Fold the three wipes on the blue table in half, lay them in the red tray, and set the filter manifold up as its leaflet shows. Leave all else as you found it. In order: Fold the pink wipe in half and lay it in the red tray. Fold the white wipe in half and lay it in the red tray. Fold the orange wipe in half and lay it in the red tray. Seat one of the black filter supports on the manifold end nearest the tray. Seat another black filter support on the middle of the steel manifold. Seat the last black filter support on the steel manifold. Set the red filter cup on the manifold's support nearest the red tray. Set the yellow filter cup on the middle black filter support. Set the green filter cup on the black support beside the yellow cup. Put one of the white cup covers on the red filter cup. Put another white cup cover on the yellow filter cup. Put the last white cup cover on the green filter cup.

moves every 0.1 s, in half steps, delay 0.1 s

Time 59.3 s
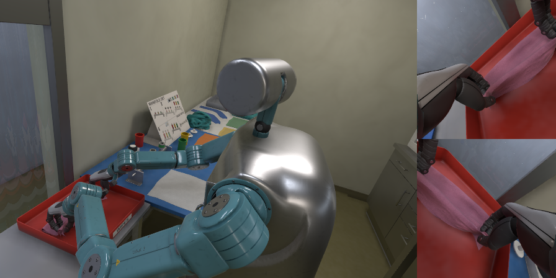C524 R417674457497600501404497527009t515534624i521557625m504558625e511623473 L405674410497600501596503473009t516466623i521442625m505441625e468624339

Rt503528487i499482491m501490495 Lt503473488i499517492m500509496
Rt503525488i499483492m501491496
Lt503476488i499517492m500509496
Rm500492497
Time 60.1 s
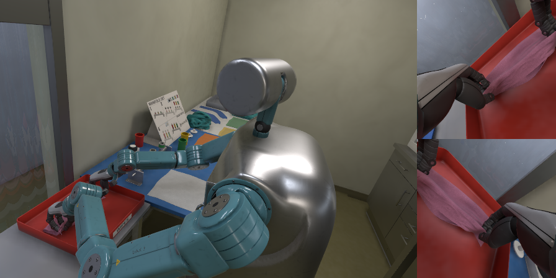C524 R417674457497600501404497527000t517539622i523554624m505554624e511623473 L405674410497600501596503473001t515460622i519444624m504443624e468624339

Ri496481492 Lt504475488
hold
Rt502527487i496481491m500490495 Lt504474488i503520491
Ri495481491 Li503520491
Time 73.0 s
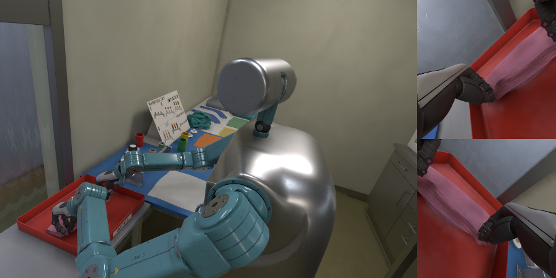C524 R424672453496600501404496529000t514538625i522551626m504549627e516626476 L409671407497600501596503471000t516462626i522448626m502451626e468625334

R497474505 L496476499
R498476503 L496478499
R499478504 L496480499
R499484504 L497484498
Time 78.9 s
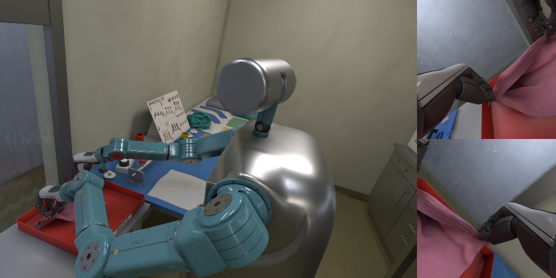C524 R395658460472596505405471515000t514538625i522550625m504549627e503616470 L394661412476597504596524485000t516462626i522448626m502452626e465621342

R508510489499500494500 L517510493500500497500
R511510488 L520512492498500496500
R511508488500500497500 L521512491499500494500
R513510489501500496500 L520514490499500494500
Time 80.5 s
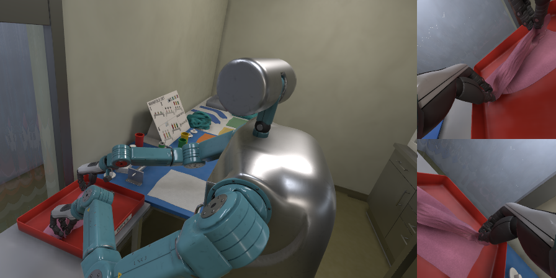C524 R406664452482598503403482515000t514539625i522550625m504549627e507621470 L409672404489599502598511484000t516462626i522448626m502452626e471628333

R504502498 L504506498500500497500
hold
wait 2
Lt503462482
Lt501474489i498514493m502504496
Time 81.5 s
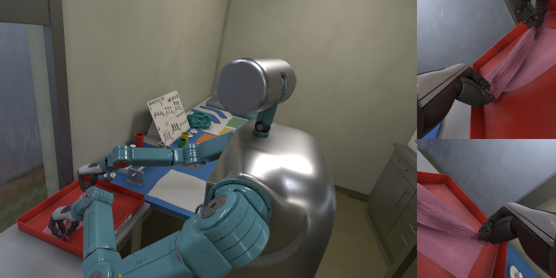C524 R406664452483598503403482515000t514539625i522550625m504549627e507621470 L410673404490599501598510484023t515471624i522432626m503435625e471628333

Lt500509500i499495499m501492500
Lt500502500m501497500
Li500501500
hold
hold
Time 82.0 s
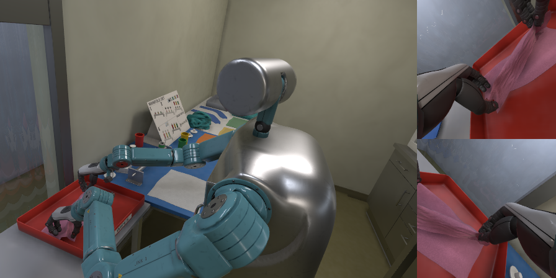C524 R406664451483598503403482515000t514539625i522550625m504549627e507621470 L410673404490599501598510484037t515479624i521427625m504427625e471628333

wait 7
L500490497
L501482496500502500500
L499474494501504498500
L502472494500504497500
L505472493500504497500
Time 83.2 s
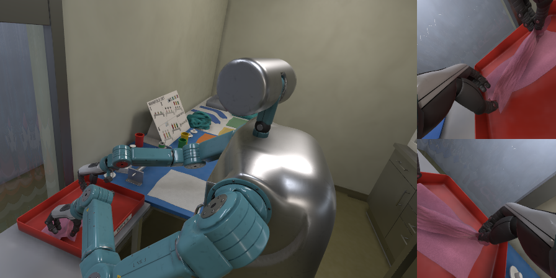C524 R406664451483598503403482515000t514539625i522550625m504549627e507621470 L410668403491600502598509482037t515479624i521427625m504427625e470627331

L509474494498506499500e490492483
L515476493500506500500
L520480492500506500500
L523486492500506500500
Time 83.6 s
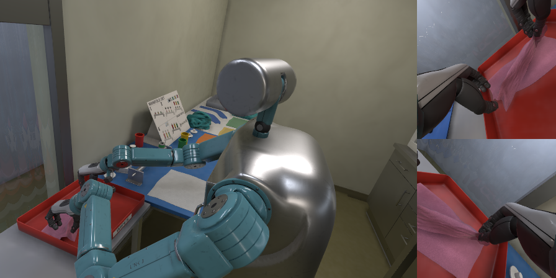C524 R406664451483598503403482515000t514539625i522550625m504549627e507621470 L412664402491600502597509479037t515479624i521427625m504427625e469627327

L519492494500506500500
L511496495
hold
L500500500
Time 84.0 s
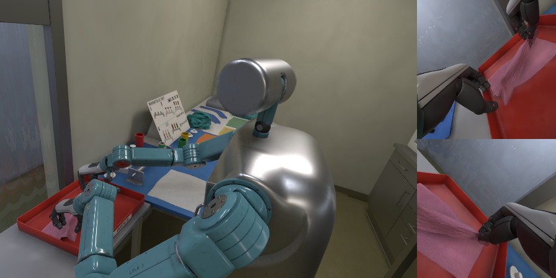C524 R406664451483598503403482515000t514539625i522550625m504549627e507621470 L415662401491600502597509476037t515479624i521427625m504427625e469627325

hold
hold
R500500500500498500500 L495500507500496497500t500497500i500502500m500501500
R500500500500496500500 L488500513500494497500t501489498i500506499m500504499
R500500500500494500500 L483502520500492497500t500496499i500503499m500502499
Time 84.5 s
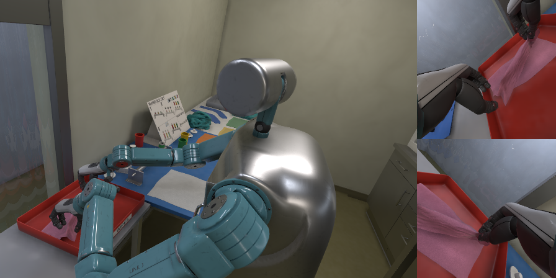C524 R406664451483598502402482513000t514539625i522550625m504549627e507621471 L414662402493600502597508479029t516473624i521430625m504429625e469627328

R500500500500492500500 L482504519500490497500t500502500i500499500m499500500
R502500501500490500500 L480506520500490497500m500499501
R500500503500490500500 L482508522500488497500
R499500502500490500500 L483510520500488497500
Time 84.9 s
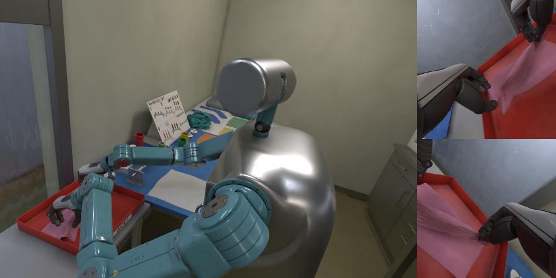C524 R406664451482598501402482508000t514539625i522550625m504549627e508620472 L410663406495600501599505485034t515477624i521428625m504428626e468625335

R500500500500490500500 L486512517500488497500
R500498500500490500500 L489516512500490497500
R500498500500490500500 L493520507500492500500
R500500500500490500500 L494524505500496500500
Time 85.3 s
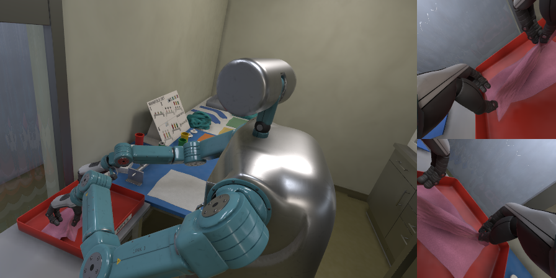C524 R406664451482598500402482499000t514539625i522550625m504549627e508619474 L408667409496600500600504493034t515478624i521428625m504429626e468624341

R500500500500492500500 L497530505
R500500500500494500500 L498528503
R500500500500494500500 L500524500
L500514500
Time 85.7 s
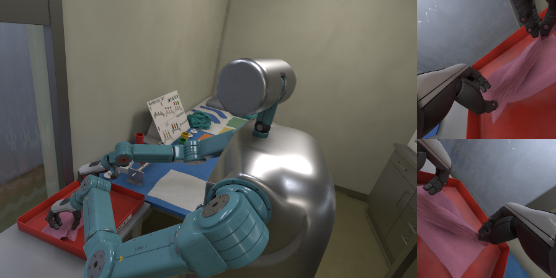C524 R406664451482598499402482495000t514539625i522550625m504549627e508619475 L407672409497600500600503493034t515478624i521428625m504429626e469625343

hold
hold
hold
L500504500t500495500i500504500m500506499
L499506502
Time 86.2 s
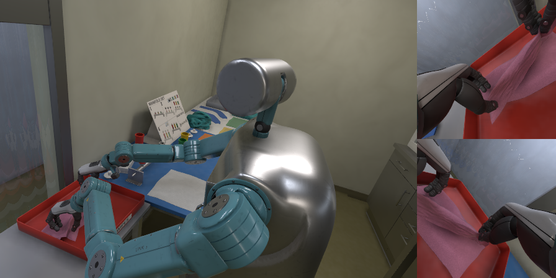C524 R406664451482598499402482495000t514539625i522550625m504549627e508619475 L407673409497600500600503493033t515477624i521429625m504430626e469625343

Li500504500
Lt500496500i500504500m500504500
L500500500t500496500i500504500m500504500
Li500504500m500504500
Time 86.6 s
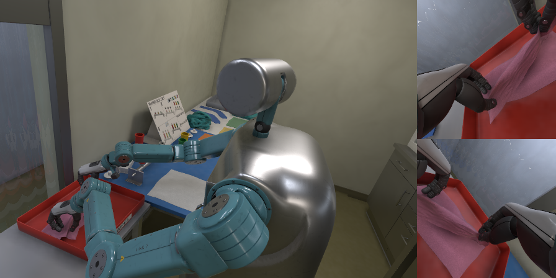C524 R406664451482598499402482495000t514539625i522550625m504549627e508619475 L407674410497600500600503493020t516471624i521435625m505437625e469625343

Lt500496500i500504500m500504500
Li500504500m500504500
Lt499496500i501504500m500504500
Lt499496500i501505500m500504500
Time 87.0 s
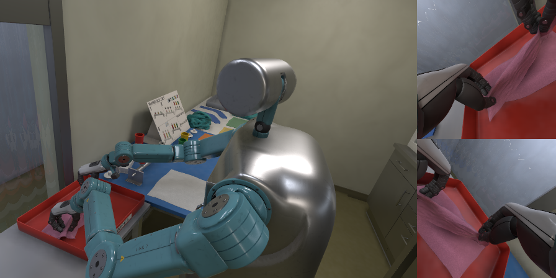C524 R406664451482598499402482495000t514539625i522550625m504549627e508619475 L407674410497600500600503493012t516467624i521439625m505441625e469625343

Lt500496500i500505500m500504500
Lt500496500i500505500m500504500
Lt500496500i500505500m500505500
Lt500495500i500505500m500505500
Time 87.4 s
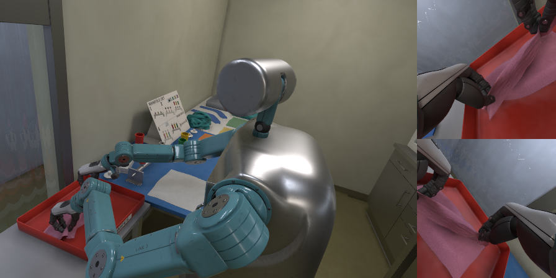C524 R406664451482598499402482495000t514539625i522550625m504549627e508619475 L407674410497600500600503493002t515463625i521445626m504446626e469625343

Lt500495500i500505500m500505500
Lt500494499i500506499m500506499
Lt500494499i500507498m500506499
Lt500490497i499508497m500504498
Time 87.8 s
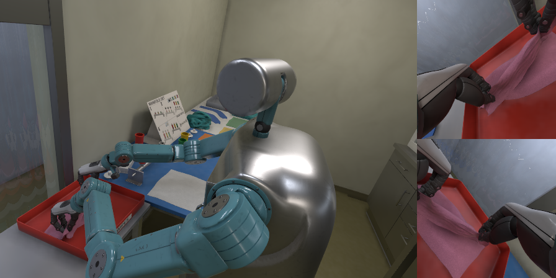C524 R406664451482598499402482495000t514539625i522550625m504549627e508619475 L407673410497600500600503493000t515463626i522447626m504448627e469625343

Lt502477492i498515494m500508496
Lt504466484i497522490m501512493
Lt504463482i497524488m501513492
hold
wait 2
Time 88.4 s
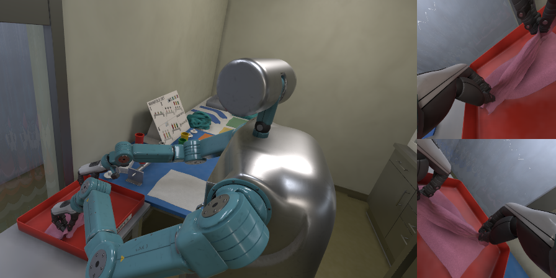C524 R406664451482598499402482495000t514539625i522550625m504549627e508619475 L407673410497600500600503493000t516462625i521448626m508448626e469625343

L497496500
L494490501
L493484503
L490480503
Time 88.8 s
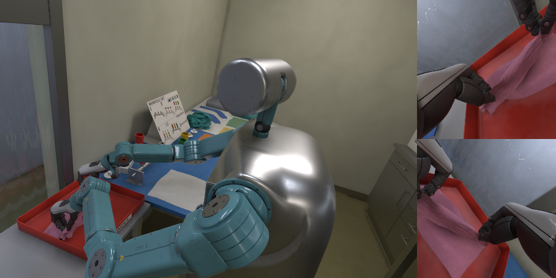C524 R406664451482598499402482495000t514539625i522550625m504549627e508619475 L406671410497600500600503493000t516462625i521448626m509448626e469624343

L490476503
L489476502
L489478502
L489480502
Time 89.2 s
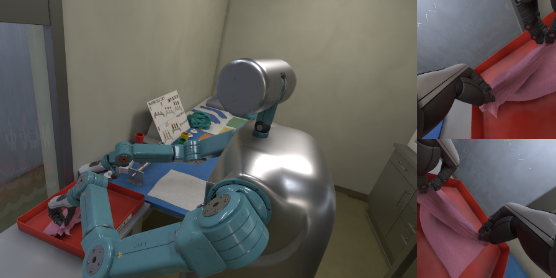C524 R406664451482598499402482495000t514539625i522550625m504549627e508619475 L404667410497600500600503493000t516462625i521448626m509448626e467622344

L492482501
L493484503
hold
hold
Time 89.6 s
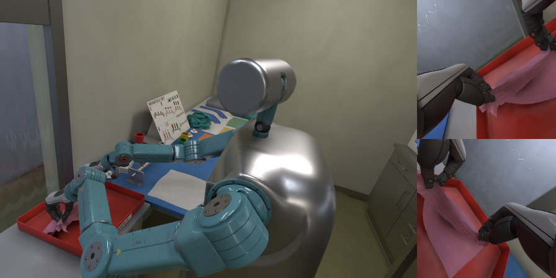C524 R406664451482598499402482495000t514539625i522550625m504549627e508619475 L403664411497600500600503493000t516462625i521448626m509448626e466621345

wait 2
L505504496e499500492
L510510493
L514516490
L518520488
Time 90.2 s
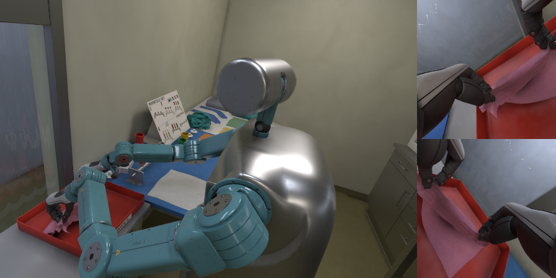C524 R406664451482598499402482495000t514539625i522550625m504549627e508618475 L404665410497600500600503493000t516462625i521448626m509448626e467622343

L518520488
L518520488
L517516490
L513512492
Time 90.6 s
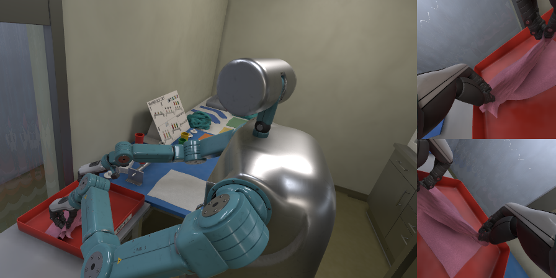C524 R406664451482598499402482495000t514539625i522550625m504549627e508619475 L409670407496600500600504493000t516462625i521448626m509448626e469625340

L506508495
hold
hold
Lt504464483
Lt502476489i499513493m496506495
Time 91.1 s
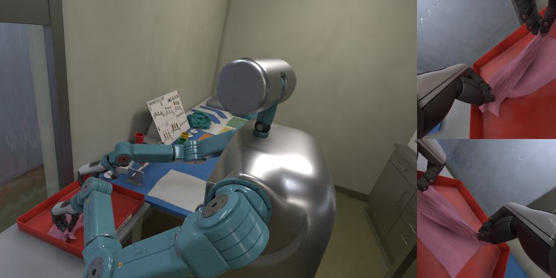C524 R406664451482598499402482495000t514539625i522550625m504549627e508619475 L409671407497600500600503493000t516462625i521448626m509448626e469626339

Lt500498497i500492500m497492499
Lt500515499i500480500m498482499
Lt500519499i500480499m498480499
Lt499519501
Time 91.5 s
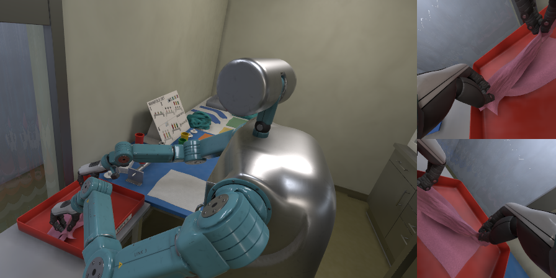C524 R406664451482598499402482495000t514539625i522550625m504549627e508618475 L409671407497600500600503493015t516467624i521436626m505437625e469626339

L502500501t499508500i500495499m499494500
hold
hold
Lm500501500
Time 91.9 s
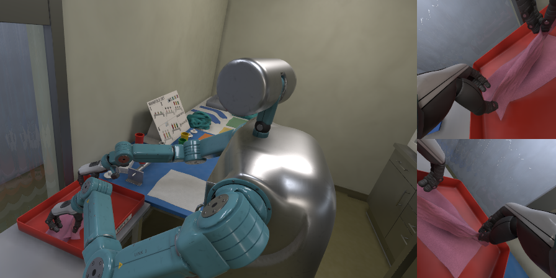C524 R406664451482598499402482495000t514539625i522550625m504549627e508618475 L409671407497600500600503493037t515479624i521427625m504427625e469626339

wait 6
L501492498
L501484496
L502480494
L505478493
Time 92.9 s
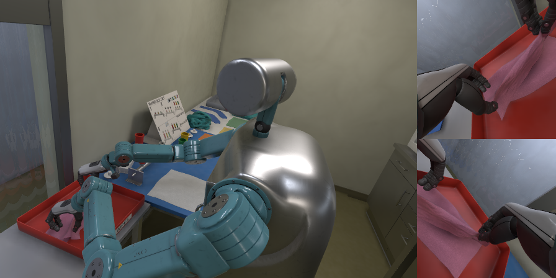C524 R406664451482598499402482495000t514539625i522550625m504549627e508618475 L410669406497600500600503493037t515479624i521427625m504428625e469626338

L506478495
L506478495
L509484494500502503500
L511490495501504506500
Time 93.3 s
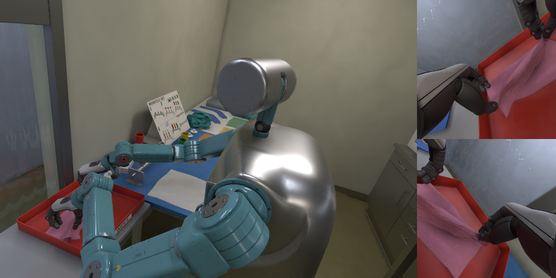C524 R406664451482598499402482495000t514539625i522550625m504549627e508618475 L411664405496600501600504493037t515479624i521427625m504428625e469626336

L511494495501506508500
L512492497501508508500
L513492495501508508500
L513494495500508510500
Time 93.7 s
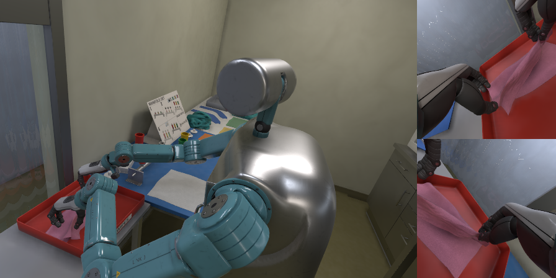C524 R406664451482598499402482495000t514539625i522550625m504549627e508618475 L413662404491600502599510488037t515479624i521427625m504428625e470628332

L515496496500506510500e502504477
L515496496501506508500e503504478
L515496496501508508500e506506477
L518498496501508508500e510506480
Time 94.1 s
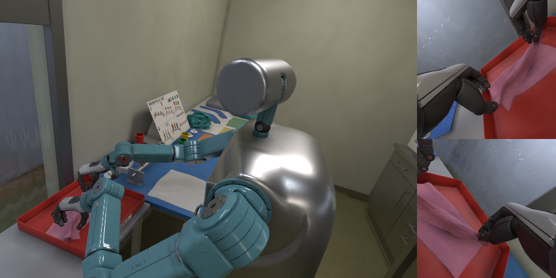C524 R406664451482598499402482495000t514539625i522550625m504549627e508619475 L416661403484599503597517484037t515479624i521427625m504428625e471629327

L518498498501506508500
L516498499501506508500
R500502500 L513500499501506506500
L513500499501504506500
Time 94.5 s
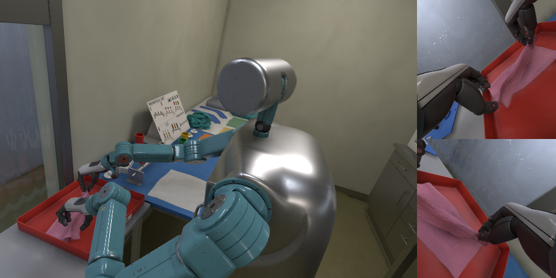C524 R406664451482598499402482495000t514539625i522550625m504549627e508618475 L419661403478597505595523479037t515479624i521427625m504428625e473630324

L511500498501502506500
L510500500502502504500
L506500499
L503500500500502500500
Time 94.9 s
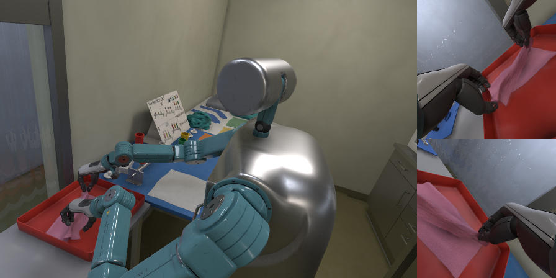C524 R406664451482598499402482495000t514539625i522550625m504549627e508618475 L421661403475597507594526477037t515479624i521427625m504428625e474631323

L500500500
hold
hold
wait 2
R498494503
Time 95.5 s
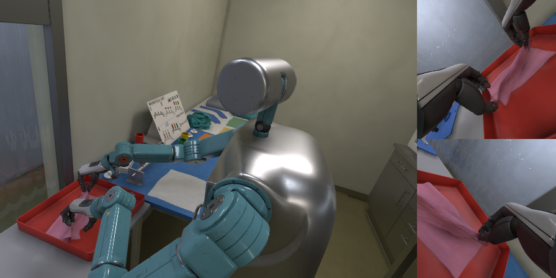C524 R406664451482598499402482495000t514539625i522550625m504549627e508618475 L421661403475597507594526477037t515479624i521427625m504428625e474631322

R494488505
R490482507499500502500
R487480508499500504500
R486476510
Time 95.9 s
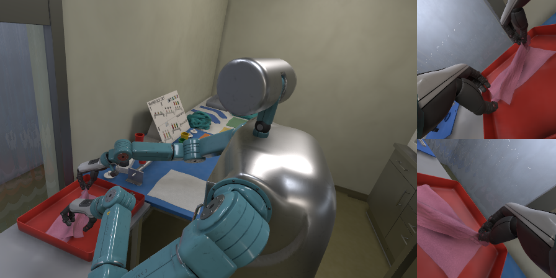C524 R404661453481598499402481495000t514539625i522550625m504549627e507617475 L421661403475597507594526477037t515479624i521427625m504428625e474631322

R485474511499500504500
R485474511499500504500
R484474513501500506500
R484472513
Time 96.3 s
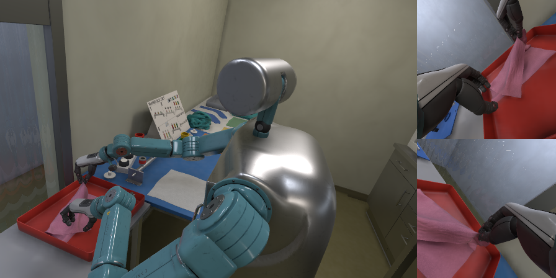C524 R400655456477597499403477495000t514539625i522550625m504549627e505614476 L421661403475597507594526477037t515479624i521427625m504428625e474631322

R485474511499500504500
R486476510499500504500
R489478509
R490482507500500503500
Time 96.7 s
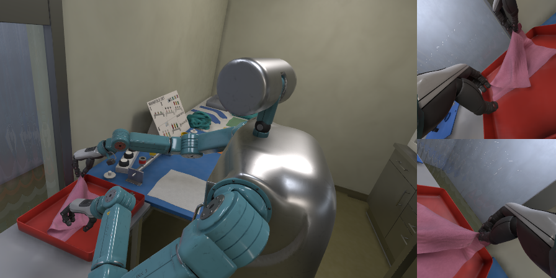C524 R398650457476597499403475495000t514539625i522550625m504549627e504612476 L421661403475597507594526477037t515479624i521427625m504428625e474631322

R491486506
hold
hold
R500500500
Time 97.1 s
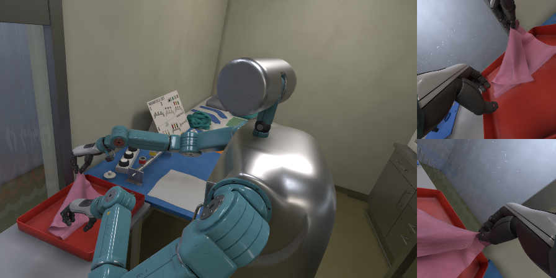C524 R397649458475597499403475495000t514539625i522550625m504549627e503611476 L421661403475597507594526477037t515479624i521427625m504428625e474631322

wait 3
R507502497
R511506495
R517508493
R519510491
R521512491
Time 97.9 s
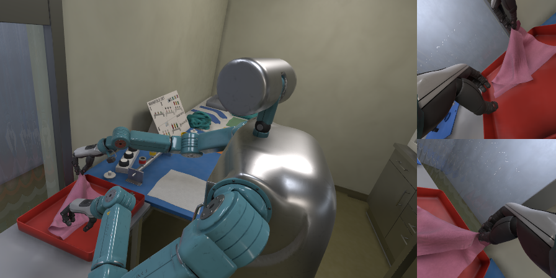C524 R400650457475597499403475495000t514539625i522550625m504549627e505613477 L421661403475597507594526477037t515479624i521427625m504428625e474631322

R523512489
R525512489
R525512489e518512513
R523512489
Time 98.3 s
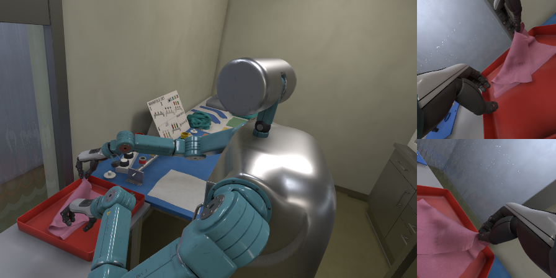C524 R404652455474597499403474495000t514539625i522550625m504549627e509617479 L421661403475597507594526477037t515479624i521427625m504428625e474631322

R520510490
R516510492
R513508495
R508504496
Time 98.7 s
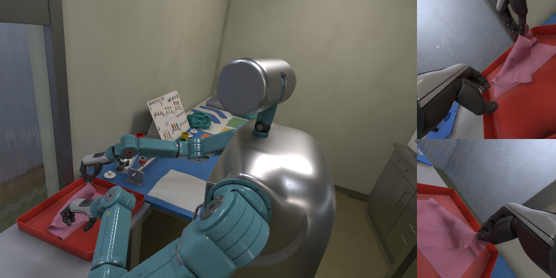C524 R408654453474597499403474495000t514539625i522550625m504549627e512619480 L421661403475597507594526477037t515479624i521427625m504428625e474631322

hold
hold
R500500500
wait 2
R499500502500498500500
R498500503500496500500
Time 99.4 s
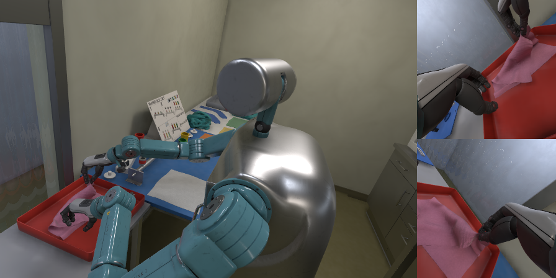C524 R409655452475597499403475495000t514539625i522550625m504549627e512619480 L421661403475597507594526477037t515479624i521427625m504428625e474631322

R498500506500492500500
R498500506499492502500
R498500506499490502500
R497500508500490500500
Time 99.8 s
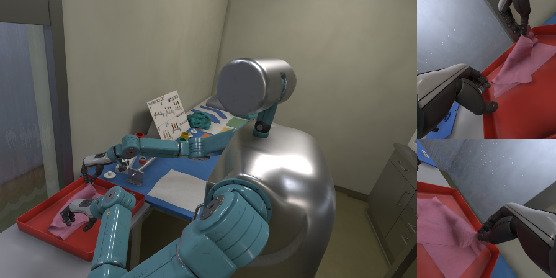C524 R408655453474597497404474490000t514539625i522550625m504549627e512618482 L421661403475597507594526477037t515479624i521427625m504428625e474631322

R496500509500488500500
R497500508500488500500
R495500507500488500500
R495500507500488500500
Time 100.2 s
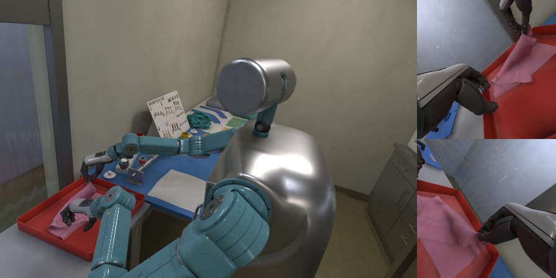C524 R408655455475597495405474482000t514539625i522550625m504549627e512615484 L421661403475597507594526477037t515479624i521427625m504428625e474631322

R497500508500488500500
R496500509500488500500
R496498509500488500500
R497500508500490500500
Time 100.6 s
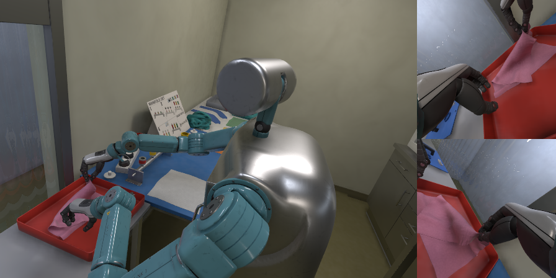C524 R407655457475597493407474474000t514539625i522550625m504549627e510613485 L421661403475597507594526477037t515479624i521427625m504428625e474631322

R498500506500490500500
R498500506500490500500
R497500505500492500500
R498500503500494500500
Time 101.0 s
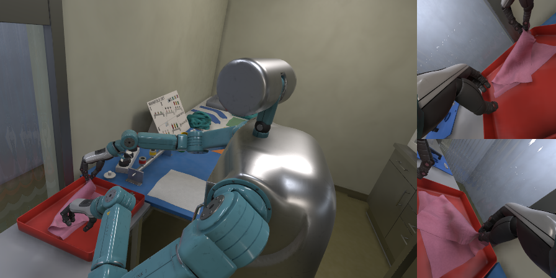C524 R406655458476597491409474466000t514539625i522550625m504549627e509611485 L421661403475597507594526477037t515479624i521427625m504428625e474631322

hold
hold
hold
L500500507t500506500i500494500m500493500
